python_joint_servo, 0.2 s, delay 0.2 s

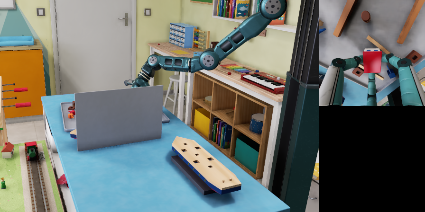R joints 17 38 50 30 -61 129, 623 -110 38, 0 0 -100, -90 -44 0, 37, tips 0 -27 152, 25 15 152, -21 12 150. Torso joints 721. Base. Camera 541 1470 624, -1 -94 -34, -100 -1 3
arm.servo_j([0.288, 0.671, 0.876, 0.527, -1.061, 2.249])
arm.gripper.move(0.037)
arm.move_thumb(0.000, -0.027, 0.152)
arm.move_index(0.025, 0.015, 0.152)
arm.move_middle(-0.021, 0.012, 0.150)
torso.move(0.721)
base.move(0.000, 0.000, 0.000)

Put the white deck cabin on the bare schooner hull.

arm.servo_j([0.266, 0.534, 1.255, 0.490, -1.282, 2.350])
arm.gripper.move(0.022)
arm.move_thumb(0.000, -0.012, 0.145)
arm.move_index(0.005, 0.003, 0.142)
arm.move_middle(-0.007, 0.005, 0.144)
